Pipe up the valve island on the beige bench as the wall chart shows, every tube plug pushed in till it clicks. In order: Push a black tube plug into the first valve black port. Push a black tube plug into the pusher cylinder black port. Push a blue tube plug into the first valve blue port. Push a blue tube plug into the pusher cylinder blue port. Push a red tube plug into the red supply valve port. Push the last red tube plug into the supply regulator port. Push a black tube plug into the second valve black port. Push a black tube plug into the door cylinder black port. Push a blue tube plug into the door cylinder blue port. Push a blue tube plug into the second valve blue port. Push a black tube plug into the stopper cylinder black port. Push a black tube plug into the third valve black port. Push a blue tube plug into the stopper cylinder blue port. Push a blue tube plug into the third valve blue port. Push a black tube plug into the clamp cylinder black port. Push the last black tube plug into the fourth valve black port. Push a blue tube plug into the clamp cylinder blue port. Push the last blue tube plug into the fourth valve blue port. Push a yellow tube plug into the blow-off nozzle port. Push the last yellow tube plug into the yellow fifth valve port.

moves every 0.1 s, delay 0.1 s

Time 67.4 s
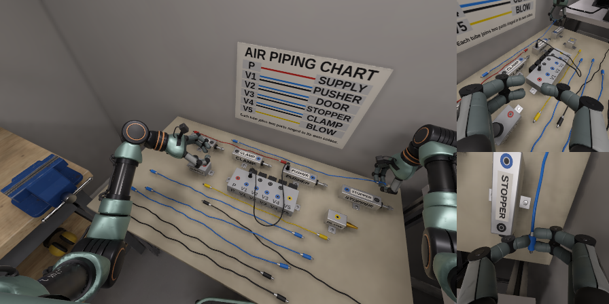C549 R634649343491599504524499597004t500488628i512509630m488509630e610602266 L484627357585550515517500401022t500520629i512481631m488481631e427624274

R478461487501526505500t500516490i500486492m500486492
R471467498502528506500
R467475508504528507500
R465482514506528508500
R464485517507528508500t500513492i500488494m500488493
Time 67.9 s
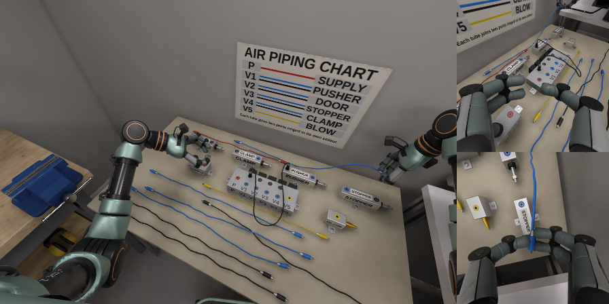C549 R619631341485598515568498574004t500488628i512509630m488509630e612604260 L483627358585550515517500401022t500520629i512481631m488481631e426624274

R464488517508527507500t500511494i500490495m500489495
R462490516509527506500m500489494
R463492511510526505500t500512493
R465494504511524504500
R472499495510518503500
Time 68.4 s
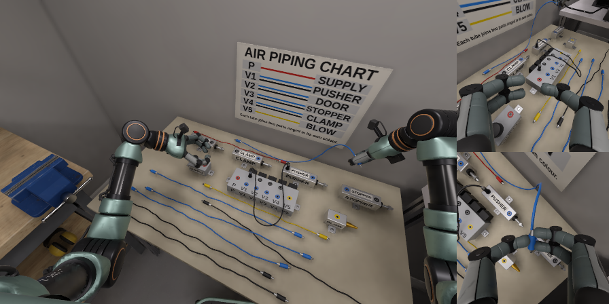C549 R600626350488591539595499531004t500488629i512509631m488509631e604613258 L484627357585550515517500401022t500520629i512481631m488481631e426624274

R481502487508512503500
R489503485506506502500
R496502491
hold
R499499500500500500500
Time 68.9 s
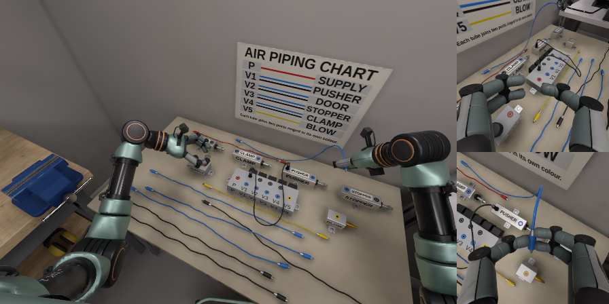C549 R592627346492586550599499516004t500488629i512509631m488509631e603617249 L483627358585550515517500401022t500520629i512481631m488481631e426624275

hold
hold
hold
hold
R500498499 L500498499
R500492499e499493501 L500492499e501493501
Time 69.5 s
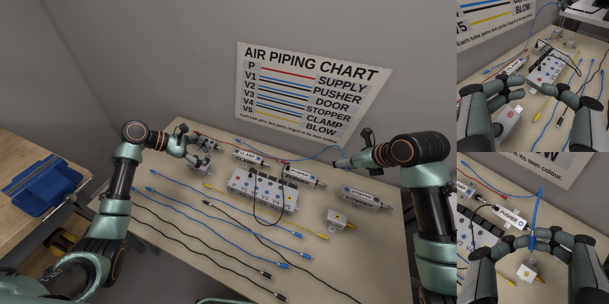C549 R592627346492586550599499516004t500488629i512509631m488509631e603617249 L484627358585550515517500401022t500520629i512481631m488481631e426624274

R500484499e499485501 L500484499e501484501
R500477499e499479502 L499477499e500479501
R500473498e500478503 L499473498e500478503
R499474499e500479503 L499474499e500479503
R499479499e498481502 L500479499e501480502
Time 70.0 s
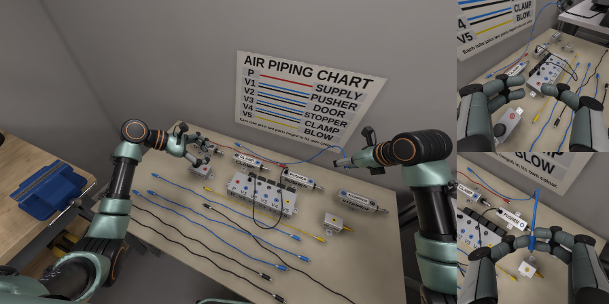C549 R593625346493586550599499516004t500488629i512509631m488509631e604616250 L484625357585550515517500401022t500520629i512481631m488481631e426623275

R500480499e498481501 L500480500e501480501
R500481499e499481500 L499481499e501480501
R500480499e499481501 L499480499e500480501
R499481498e498482500 L500481499e501481500
R499486498e497483498 L500486499e502481499
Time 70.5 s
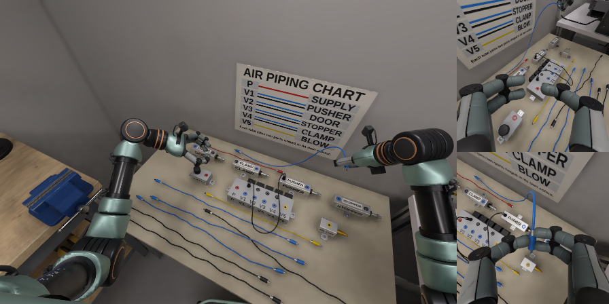C549 R592625346492586550599499516004t500488629i512509631m488509631e604616250 L483625358585550515517500401022t500520629i512481631m488481631e426623275

R500494499
hold
hold
hold
R499498499
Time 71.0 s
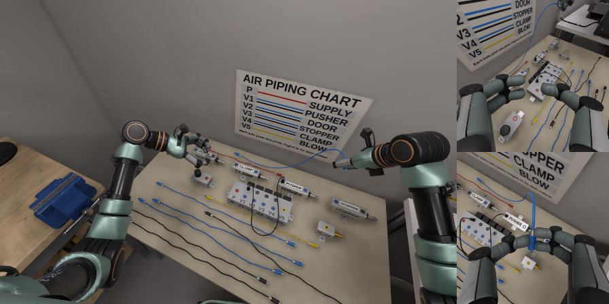C549 R593627346492586550599499516004t500488629i512509631m488509631e603617249 L484627358585550515517500401022t500520629i512481631m488481631e427624274

L499498498
hold
B500501500
B497508496
B491519488
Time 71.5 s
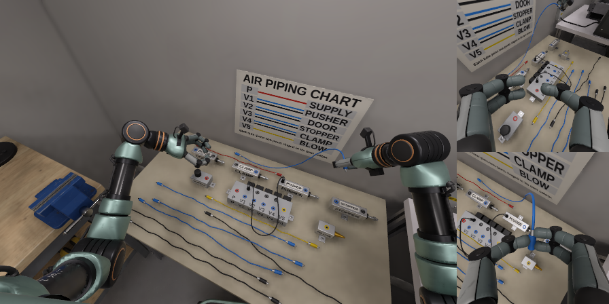C549 R592627346492586550599500516004t500488629i512509631m488509631e602617248 L483627357585550515517500401022t500520629i512481631m488481631e425624274

B485531480
B481542475
B478550470
B476555467
B476555467
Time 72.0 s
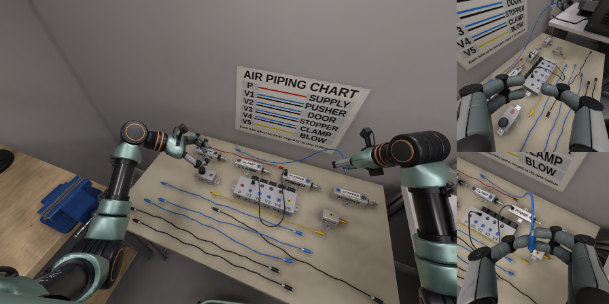C549 R592627346492586550599499516004t500488629i512509631m488509631e600617247 L483627357585550515517500401022t500520629i512481631m488481631e423624274

B477553467
B479547470
B482540475
B487529482
B492518489
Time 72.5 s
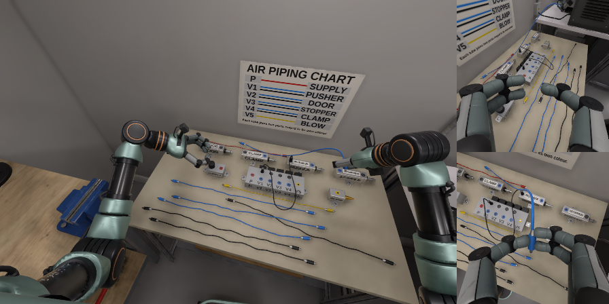C549 R593627346493586550599499516004t500488629i512509631m488509631e603617249 L484627358585550515517500401022t500520629i512481631m488481631e427624275

hold
hold
hold
hold
hold
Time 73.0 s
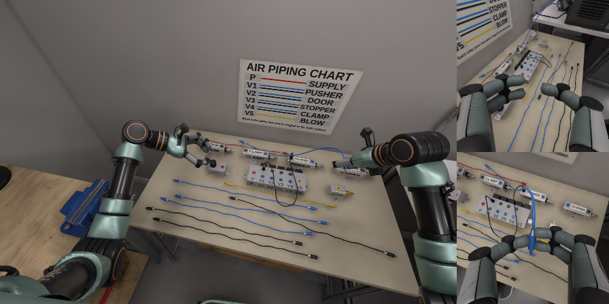C549 R592627346492586550599500516004t500488629i512509631m488509631e602617249 L483627357585550515517500401022t500520629i512481631m488481631e426624274

hold
hold
hold
hold
hold
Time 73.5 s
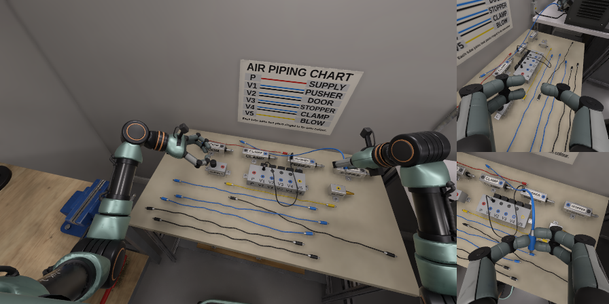C549 R592627346493586550599499516004t500488629i512509631m488509631e603617249 L484627358585550515517500401022t500520629i512481631m488481631e427624274

hold
R508494503505504500500
R520490509510509501500
R532487516516515501500
R541484521520519501500
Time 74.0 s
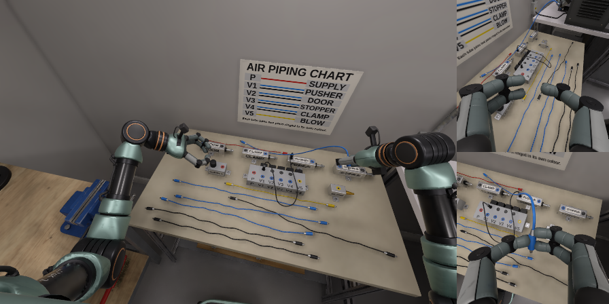C549 R601623351499579562600499502004t500488629i512509631m488509631e610614244 L484627357585550515517500401022t500520629i512481631m488481631e427624274

R543481522522520499500t500514492i500488493m500488493
R543481523522521497500t500515490i500487492m500486492
R543481524522521495500t500517489i500485491m500485491
R543481525522521493500
R543482525521521491500
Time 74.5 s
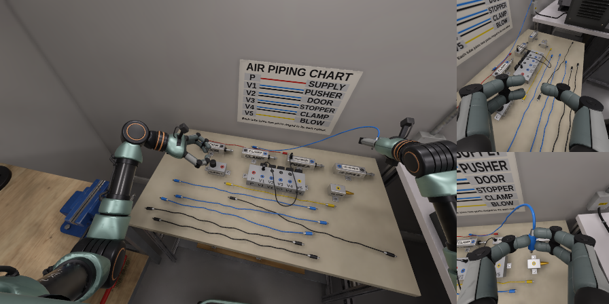C549 R623614364527552581595500469004t500488629i512509631m488509631e611613243 L483627358585550515517500401022t500520629i512481631m488481631e426624274

R544481525521522490500
R542478524520521488500
R537472523517519488500
R526459516512514491500
R514448509507509494500
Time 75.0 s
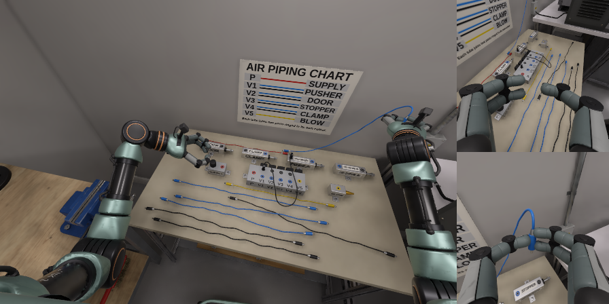C549 R646601377562516577578500437003t500488629i512509631m488509631e600616258 L484627357585550515517500401022t500520629i512481631m488481631e426624274

R507448503504505496500t500516490i500487492
R503457500t500512493i500489494m500489494
R501474498
Rt500512492
Rm500488493
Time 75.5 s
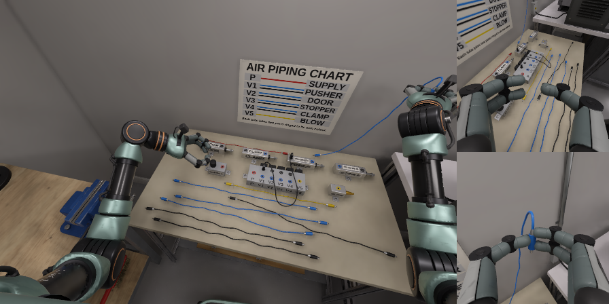C549 R650581379567509573574500432004t500488629i512509631m488509631e601611265 L484627357585550515517500401022t500520629i512481631m488481631e426624274

R499499500
hold
hold
hold
R499487499
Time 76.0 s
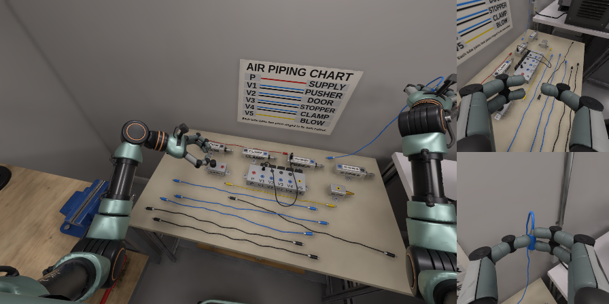C549 R650581379567509573574500432004t500488629i512509631m488509631e601611265 L484627357585550515517500401022t500520629i512481631m488481631e426624274

R498476499500501500500
R498473499
R498476499
R500477498
R500478498
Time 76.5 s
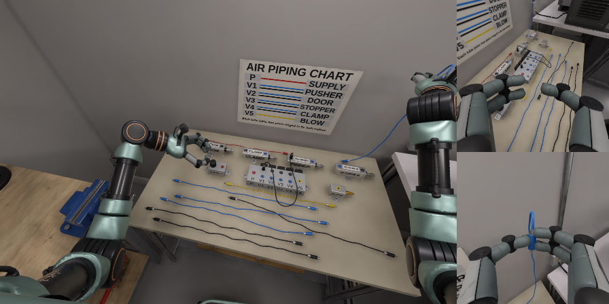C549 R649569379568509573573500432004t500488629i512509631m488509631e602607270 L484627357585550515517500401022t500520629i512481631m488481631e426624274

R499479499
R499480499
R499481499
R499483498
R499484498
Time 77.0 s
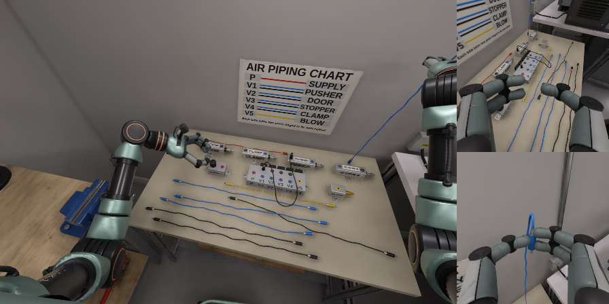C549 R649559379568509573573500432004t500488629i512509631m488509631e602602274 L484627357585550515517500401022t500520629i512481631m488481631e426624274

R500485498
R499485499
R499486499
R499487499
R499488498
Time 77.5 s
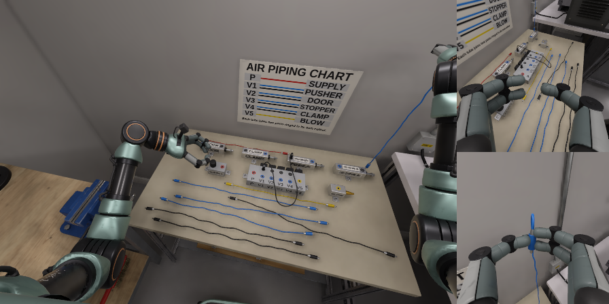C549 R649552379568509573573500432004t500488629i512509631m488509631e603599277 L483627357585550515517500401022t500520629i512481631m488481631e426624274

R499489498
R499490498
R500492498
R499493498
R498495494
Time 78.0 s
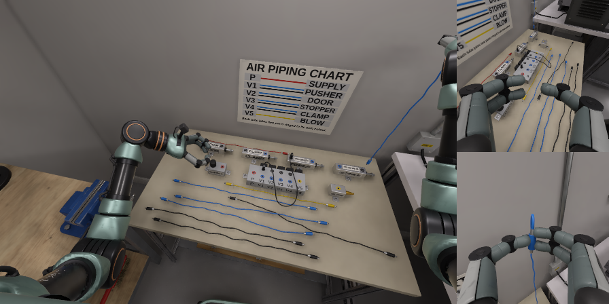C549 R649547379568509573573500432004t500488629i512509631m488509631e603597279 L483627357585550515517500401022t500520629i512481631m488481631e426624274

R497498490
R497499485
R496499481
R495498476
R494499474
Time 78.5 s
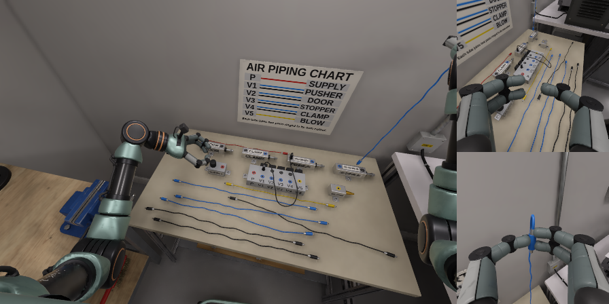C549 R647547371568509573573500432004t500488629i512509631m488509631e607599273 L483627357585550515517500401022t500520629i512481631m488481631e426624274

R493499472t500513492
R492499471t500515490i500487492m500486492
R493498470t500513491i500488493m500488492
R493498471t500515490i500487492m500486492
R494499472t500516489i500486491m500485491
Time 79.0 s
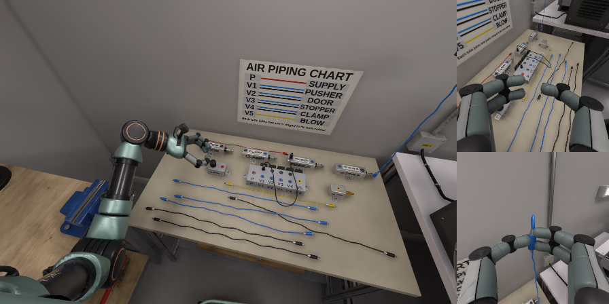C549 R644547357568509573573500432004t500488629i512509631m488509631e618598258 L483627357585550515517500401022t500520629i512481631m488481631e426624274

R495499476t500517488i500485491m500484490
R496499482
R496501488t500514491i500488493m500487492
R498516494t500513492i500489493m500488493
R499531497
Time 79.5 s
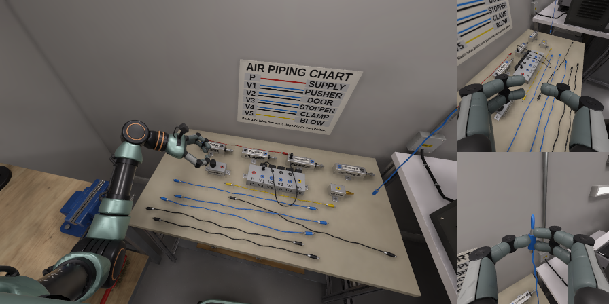C549 R642548348568509573573500432003t500488629i512508631m488509631e627592246 L483627358585550515517500401022t500520629i512481631m488481631e426624274

R500538498
R497539499
R486539501
R474539503
R467540505
